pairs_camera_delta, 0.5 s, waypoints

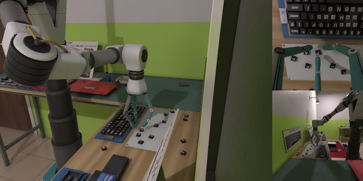R 7 140 852, 3 93 37, 74 -26 61, 33, tips 0 -23 199, 20 11 199, -19 12 200. Base. Camera 474, -3 -93 -37

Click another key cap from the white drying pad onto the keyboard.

position x=+16 y=+10 z=+2 rotation rx=-0.1 ry=-1.8 rz=-0.9 grip=+1 thumb thumb_x=+0 thumb_y=+0 thumb_z=+0 index index_x=+0 index_y=+1 index_z=+0 middle middle_x=+0 middle_y=+0 middle_z=+0 | base forward=+0 left=+0 turn_left=+0.0
